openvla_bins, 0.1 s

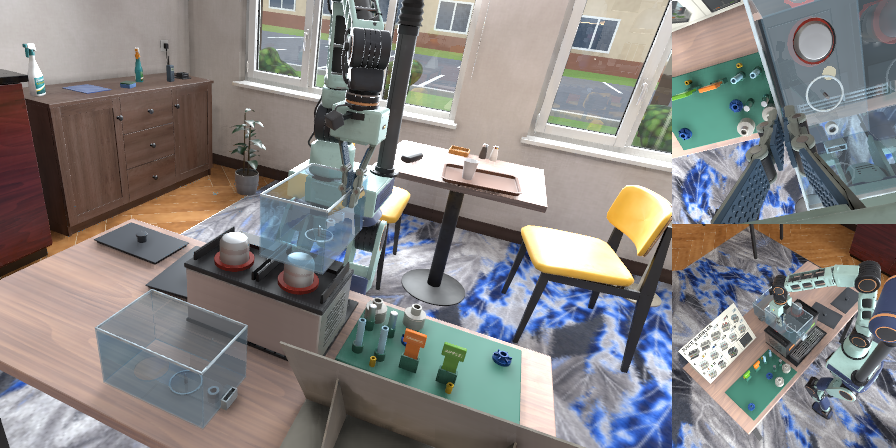R 29 -55 886, -10 89 44, -92 -25 30, 2. Base. Camera 691, 11 -89 -44

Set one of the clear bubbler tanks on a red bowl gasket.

128 131 130 129 125 131 0 128 128 128
